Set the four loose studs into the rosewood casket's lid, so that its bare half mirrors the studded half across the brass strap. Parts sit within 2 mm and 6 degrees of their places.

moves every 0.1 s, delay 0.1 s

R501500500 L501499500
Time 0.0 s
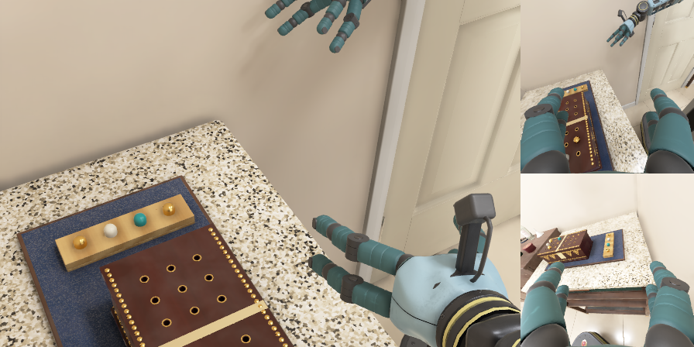C545 R518634458433546441449530581112t519434631i519566631m481566631r481434631e625588512 L529616340479540589598515516112t519566631i519434631m481434631r481566631e616585303

Le500492492
L501499501e499480481
Le497469473
Le495463471
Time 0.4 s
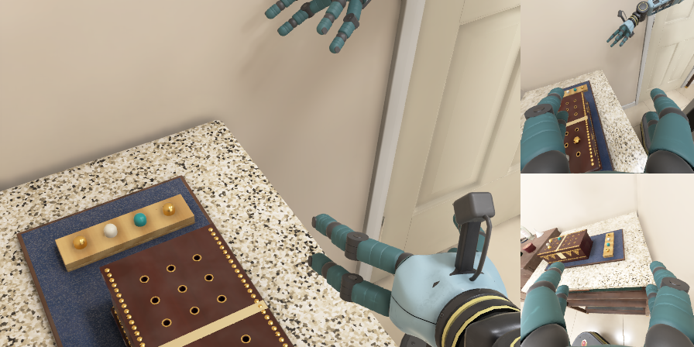C545 R518634458433546441449530581112t519434631i519566631m481566631r481434631e625588512 L529616341479540589598515516112t519566631i519434631m481434631r481566631e616580298

Le492462473
R501499501 Le490462476
L500500502500499500500t500492500i500508500m500508500r500492500e489468482
R503499501 L495498509500497500500t500488500i500512500m500512500r500488500e492480490
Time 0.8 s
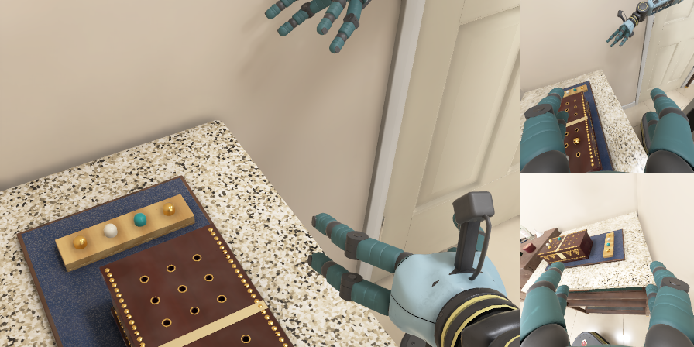C545 R518634458433546441449530581112t519434631i519566631m481566631r481434631e625588512 L529616341479540589598515516112t519565631i519435631m481435631r481565631e613568290

R505500501 L489497519501493500500t500488500i500512500m500512500r500488500e495494497
R507500502 L481494533502488499500t500489500i500511500m500511500r500489500
R508500502 L475492543502484499500t500489500i500511500m500511500r500489500
R509499502 L472490548503481499500t500489500i500511500m500511500r500489500
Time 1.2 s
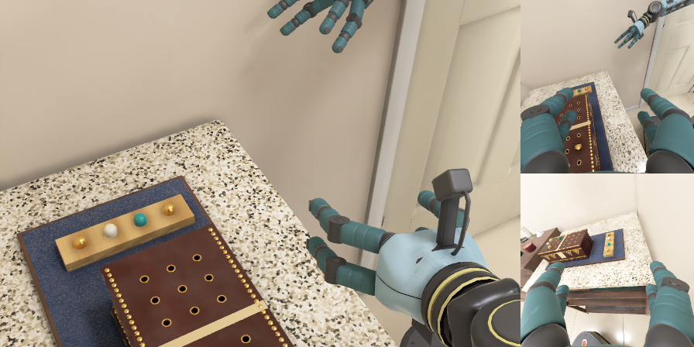C545 R519634458433546441449530581112t519434631i519566631m481566631r481434631e626587513 L523615349470539587595513527084t519549631i519449631m481449631r481551631e611567290

R509499502 L471490549503478499500t500489500i500511500m500511500r500489500
R510499502 L472490548503477499500t500489500i500511500m500511500r500489500
R510500502 L475490544503478499500t500489500i500511500m500511500r500489500
R509500501 L480490536503481499500t500488500i500511500m500511500r500489500
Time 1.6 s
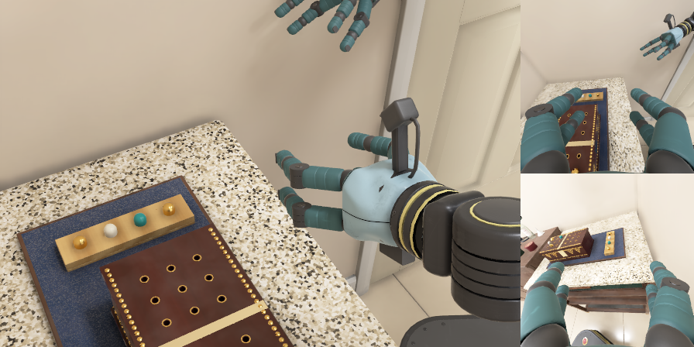C545 R522634459433546441449530581112t519434631i519566631m481566631r481434631e628586513 L514613365450538578586510550058t519536631i519462631m481462631r481538631e608570292

R507500501 L484492528502485500500t500488500i500512500m500512500r500488500
R506499500 L487494522501487500500t500489500i500512500m500512500r500488500
R505499501 L488494521502489500500t500494500i500507500m500507500r500493500
R506499501 L490493523503491500500t500497500i500506500m500506500r500494500e482501505
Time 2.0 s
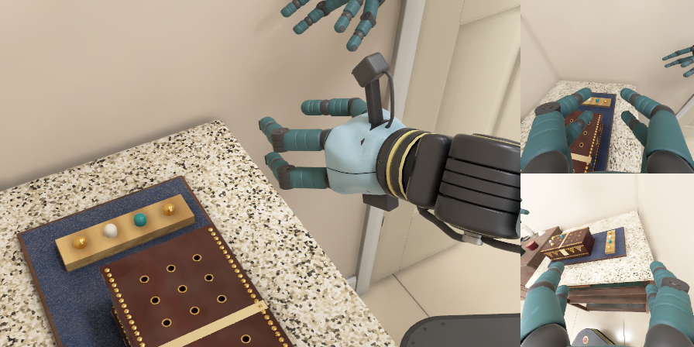C545 R524634459433546441449530581112t519434631i519566631m481566631r481434631e630585514 L508611373438538569577509564033t519523631i519474632m481474632r481526632e600567292

R506500501 L490492525503491500500t500497499i500504499m500504499r500496499e496526517
R507500501 L489493524502489500500t500493498i500510497m500510497r500490497e508544528
R507499501 L486494522502486500500t500499500i500502500m500502500r500498500e513553538
R509499501 L481494526502483499500t500502500e513562555
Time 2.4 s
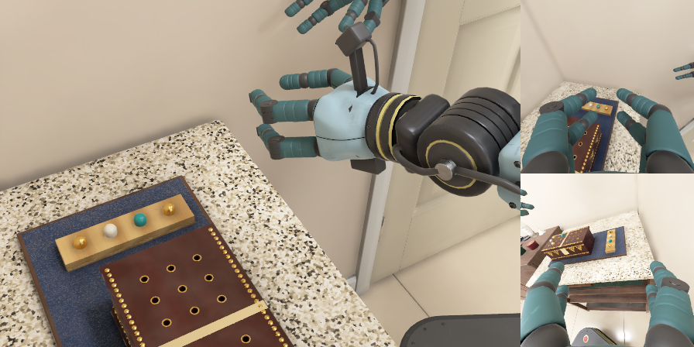C545 R526634460433546441449530581112t519434631i519566631m481566631r481434631e632584514 L504609382432536564570507571021t519518630i519481630m481481630r481519630e600577299

R510500501 L477494533502479499500e510566574
R510500501 L472494539503477498500
R510500502 L470494544503475498500
R510500502 L468494548503476498500
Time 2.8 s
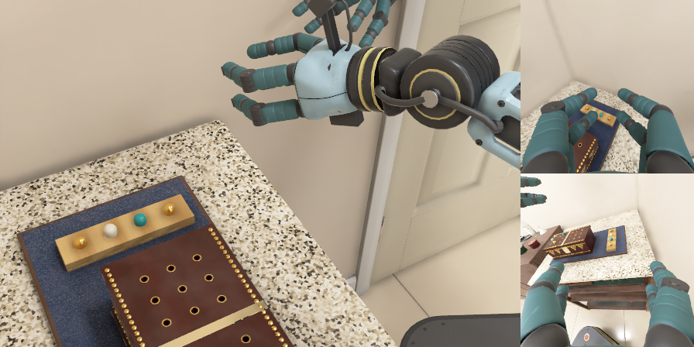C545 R529634460433546441449530581112t519434631i519566631m481566631r481434631e634583514 L495607394419535547551503586027t519522631i519478631m481478631r481521631e602597325

R510499502 L469495551502478498500
R509500501 L471496550502484499500
R508499500 L474498546501490499500e480494565
R508500500 L480500536e479491538
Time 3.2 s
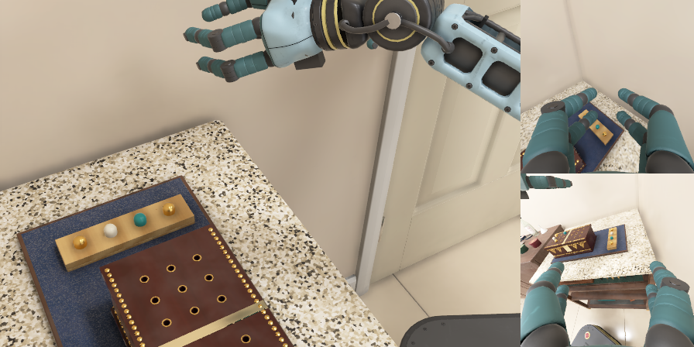C545 R532635461433546441449530581112t519434631i519566631m481566631r481434631e637582514 L485606410412536531533500594027t519522631i519478631m481478631r481522631e598601355

R507499499 L486500525e482492520
L493500513
hold
hold
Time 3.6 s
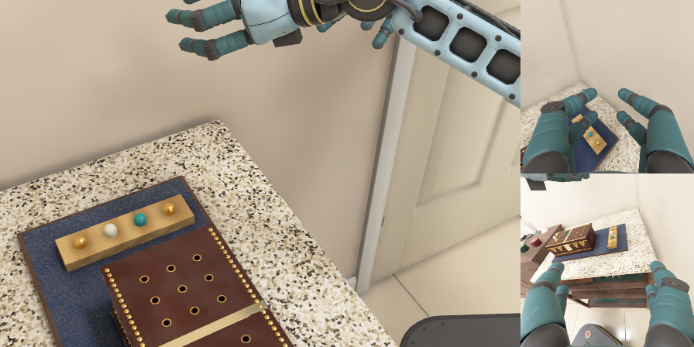C545 R533634461433546441449530581112t519434631i519566631m481566631r481434631e638581514 L481606417411536529531500595027t519522631i519478631m481478631r481522631e594599361

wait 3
L501500499
hold
R502499498 L502500498
hold
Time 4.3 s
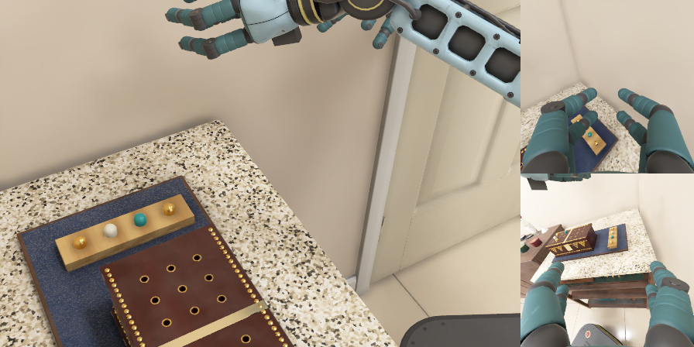C545 R533634461433546441449530581112t519434631i519566631m481566631r481434631e638581514 L481606417411536530532500595027t519522631i519478631m481478631r481522631e594599361

R502499498
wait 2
R501499499
hold
B504502500
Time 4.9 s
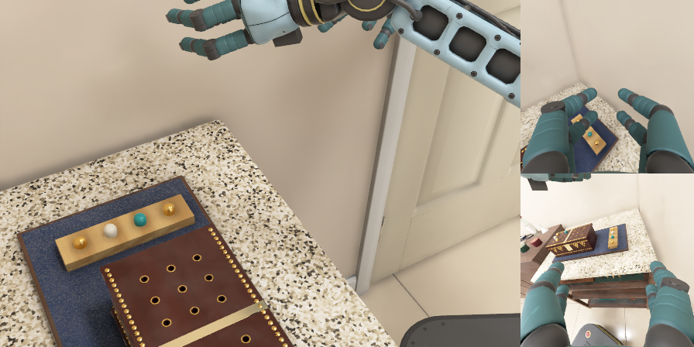C545 R533634461433546441449530581112t519434631i519566631m481566631r481434631e638581514 L481606417412536530532500595027t519522631i519478631m481478631r481522631e594599361

B514506500
B526512500
B532515501
B528513501
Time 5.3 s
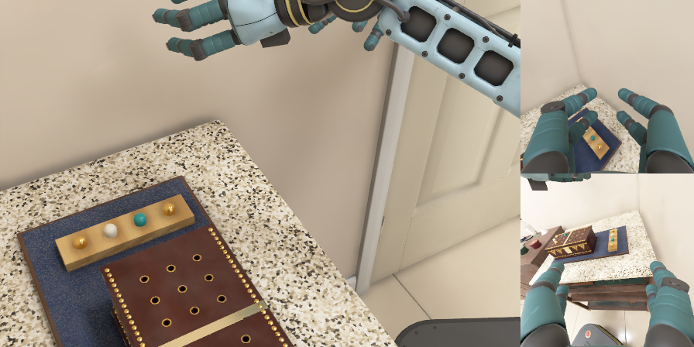C545 R525634456433545441449530581112t519434631i519566631m481566631r481434631e629581510 L473606413411536529532500595027t519522631i519478631m481478631r481522631e585599356

B515507501
hold
hold
L510494504
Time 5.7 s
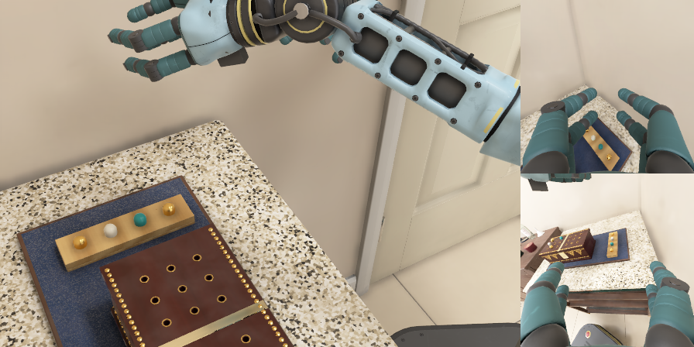C545 R521634453434546441449530581112t519434631i519566631m481566631r481434631e626580508 L468606410411536529532500595027t519522631i519478631m481478631r481522631e582600354

hold
hold
hold
hold
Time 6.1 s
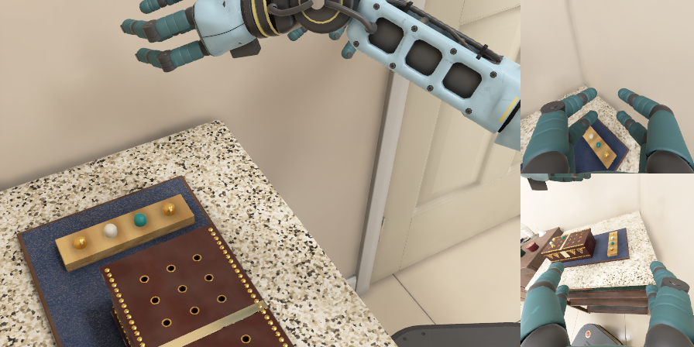C545 R520634454434546441449530581112t519434631i519566631m481566631r481434631e625581508 L468607410411536529531500595027t519522631i519478631m481478631r481522631e581599354

hold
hold
hold
hold
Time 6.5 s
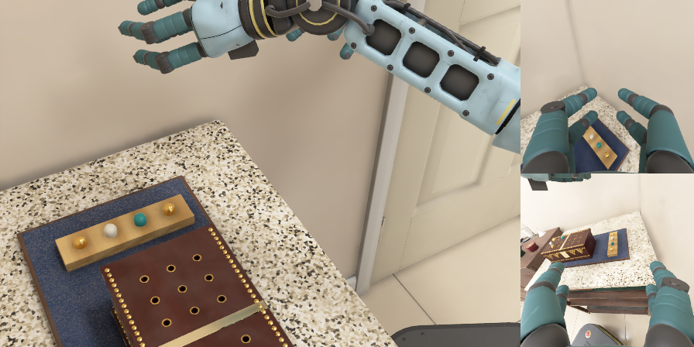C545 R521634454433545441449530580112t519434631i519566631m481566631r481434631e625581508 L469606411411536529531500595027t519522631i519478631m481478631r481522631e581599354

hold
L500501498
R502503499e500503500 L502503499e500504500
R502507499e500508500 L503507500e500508500
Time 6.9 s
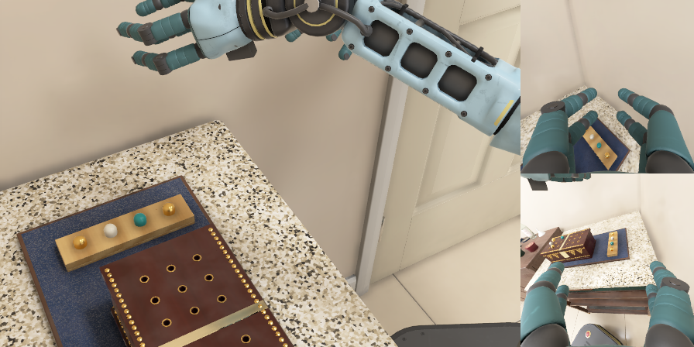C545 R520635454434546441449530580112t519434631i519566631m481566631r481434631e625581508 L468607410411536529531500595027t519522631i519478631m481478631r481522631e581599354

R502514499e500515500 L502513500e500515500
R501519499e500521500 L501519499e499520501
R500525499e500526499 L500525499e500525501
R500530499e500529498 L501530499e501527501
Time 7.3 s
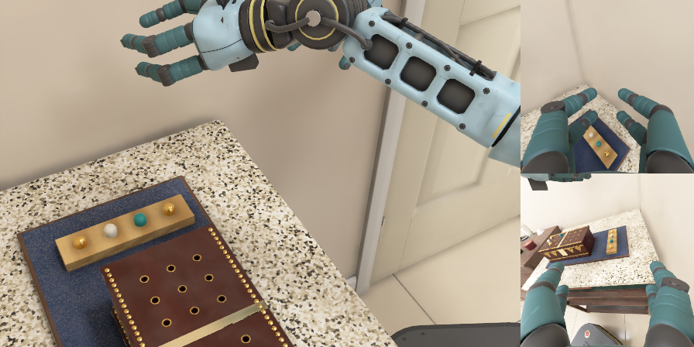C545 R521641454434546441449530580112t519434631i519566631m481566631r481434631e625587508 L468613410411536529531500595027t519522631i519478631m481478631r481522631e581605354

R501532499e500530497 L501532499e501528500
R502531499e500529498 L502531499e501528500
R502528500e500528499 L501528499e500527500
R501527500e500527500 L501527499e500527500
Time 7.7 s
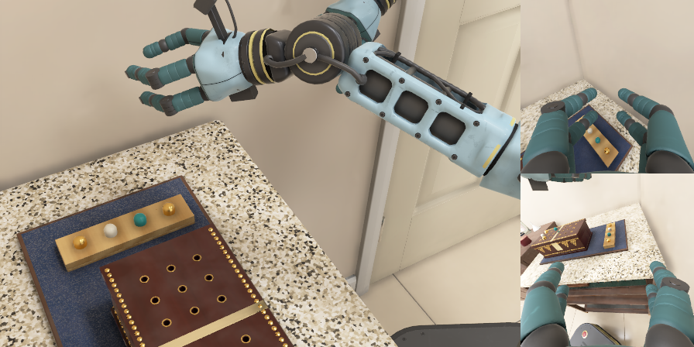C545 R521651454434545441449530580112t519434631i519566631m481566631r481434631e625597507 L468623410411536529531500595027t519522631i519478631m481478631r481522631e582615354

R501525500e500527501 L501525499e499527500
R501526499e499527501 L501525499e500527500
R501527499e499527500 L501526499e500527500
R501526499e499527500 L501526499e500526500
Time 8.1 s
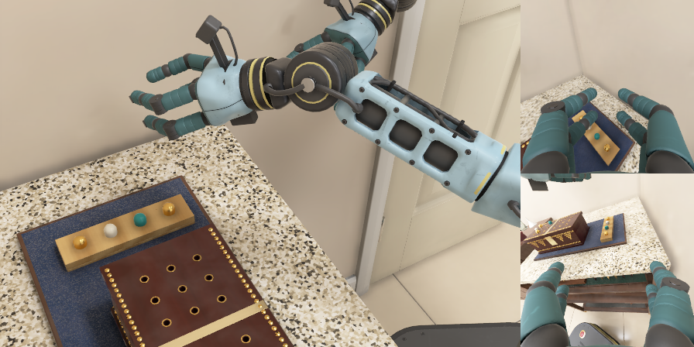C545 R521660454434546441449530580112t519434631i519566631m481566631r481434631e625606507 L468632410411536529531500595027t519522631i519478631m481478631r481522631e582624354

R501525499e500526500 L501525499e500526500
R501526499e500527500 L501526499e500526500
R501526499e500527500 L501525499e500527500
R501526499e500527500 L501526499e500527500
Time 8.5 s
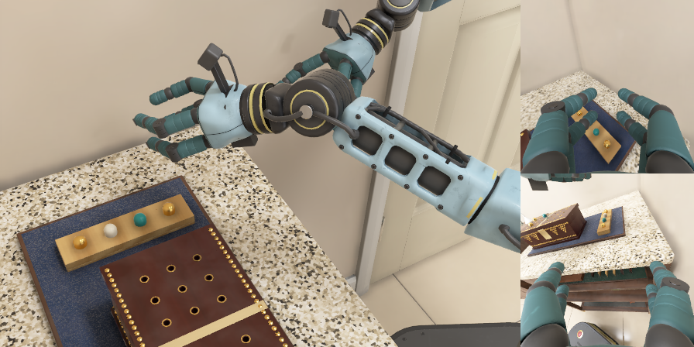C545 R521669454434546441449530580112t519434631i519566631m481566631r481434631e625615507 L468641410411536529531500595027t519522631i519478631m481478631r481522631e582633354

R501526499e500527500 L501526499e500527500
R501527499e500527500 L501527499e500527500
R501527500e499527500 L501527499e500527500
R501526500e499527501 L501526499e500527500
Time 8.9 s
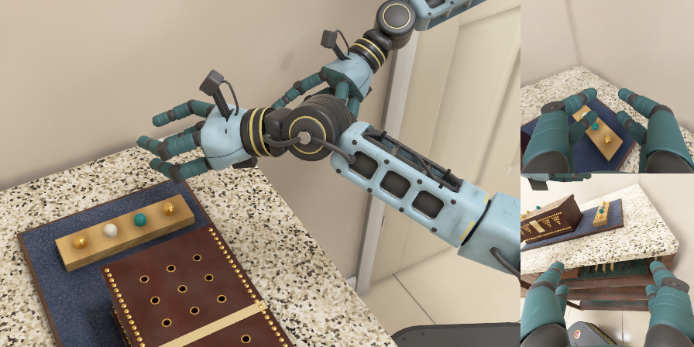C545 R521678454434546441449530580112t519434631i519566631m481566631r481434631e625624507 L468650410411536529531500595027t519522631i519478631m481478631r481522631e582642354

R501525500e500527501 L501526499e500527500
R501525499e500527501 L501525499e500527500
R501526499e500528500 L501526499e500527500
R501526499e499528500 L501526499e500527500
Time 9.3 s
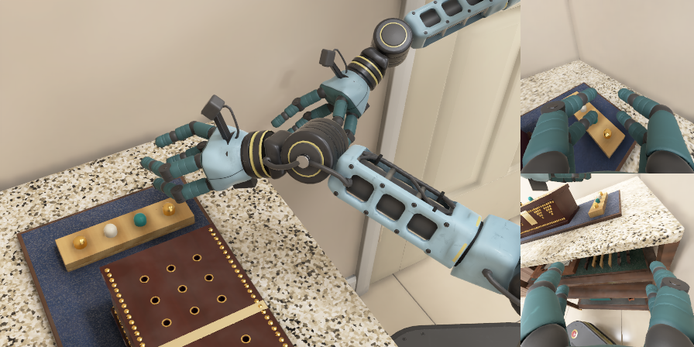C545 R521687454434546441449530580112t519434631i519566631m481566631r481434631e625633507 L468659410411536529531500595027t519522631i519478631m481478631r481522631e582651354

R501525499e499527501 L501525499e499527500
R501522499e499525503 L501522499e499527499
R501517499e499520503 L501516499e498523499
R500511499e499514502 L501510499e499515500
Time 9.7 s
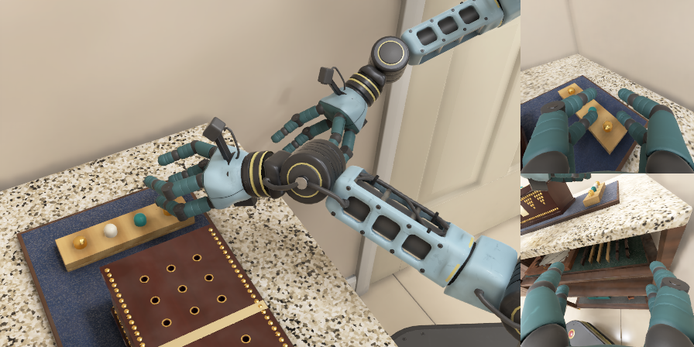C545 R521695454434546441449530581112t519434631i519566631m481566631r481434631e625641508 L468667410411536529531500595027t519522631i519478631m481478631r481522631e581660354

L501505499e499507500
hold
R501500499
hold
hold
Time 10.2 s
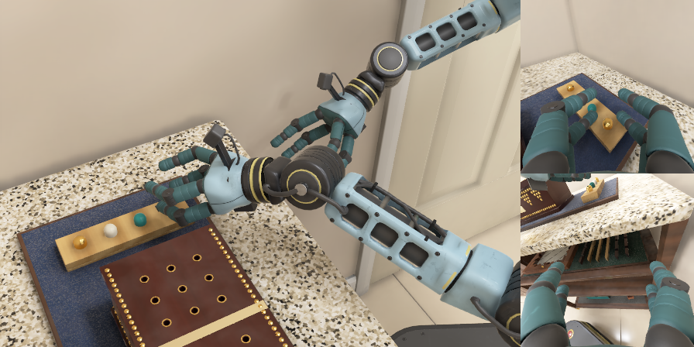C545 R521696454434546441449530580112t519434631i519566631m481566631r481434631e625643508 L468668410411536529531500595027t519522631i519478631m481478631r481522631e581661354

L500507500
L500513501
L499518501
L500518501
L500516500
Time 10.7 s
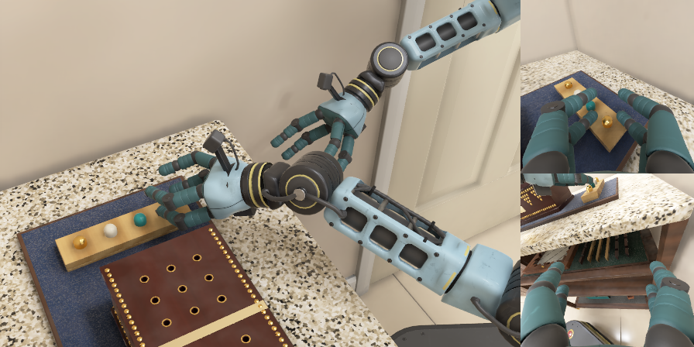C545 R521696454434546441449530581112t519434631i519566631m481566631r481434631e625643508 L468673411411536529531500595027t519522631i519478631m481478631r481522631e582661355

L501512499
L501507499
hold
hold
